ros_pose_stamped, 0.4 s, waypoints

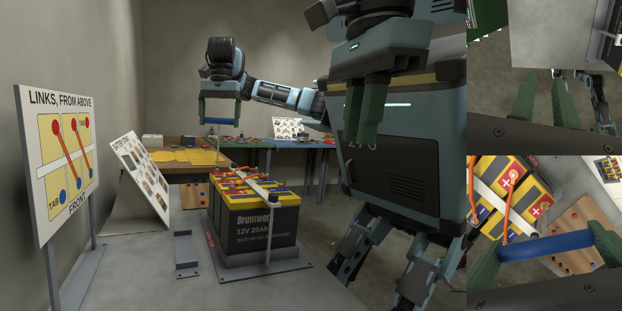R 490 -265 324, 0 0 -100, 76 -65 0, 99. L 471 176 334, -1 0 -100, -34 -94 1, 20. Base. Camera 751 364 352, -44 -88 -19, -90 44 5
right_pose: {position: {x: 0.4896, y: -0.2652, z: 0.3240}, orientation: {x: 0.907, y: 0.421, z: 0.000, w: 0.002}}
right_gripper: {position: 0.0991}
left_pose: {position: {x: 0.4705, y: 0.1762, z: 0.3342}, orientation: {x: 0.985, y: -0.174, z: -0.003, w: 0.002}}
left_gripper: {position: 0.0198}
base: {forward: 0.0000, left: 0.0000, turn_left: 0.000}

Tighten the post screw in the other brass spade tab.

right_pose: {position: {x: 0.4900, y: -0.2650, z: 0.3237}, orientation: {x: 0.620, y: 0.784, z: 0.000, w: 0.003}}
right_gripper: {position: 0.0891}
left_pose: {position: {x: 0.4704, y: 0.1760, z: 0.3337}, orientation: {x: 0.985, y: -0.174, z: -0.003, w: 0.002}}
base: {forward: 0.0004, left: 0.0005, turn_left: 0.000}
